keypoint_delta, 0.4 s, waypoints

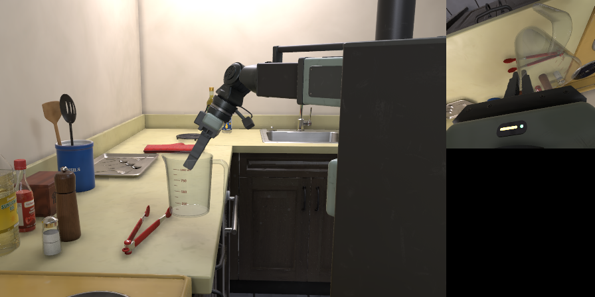R -88 246 1054, -51 86 -3, -9 -8 -99, 8. Camera 410, 0 19 98, 100 0 0

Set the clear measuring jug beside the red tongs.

R501499426500501494500502511
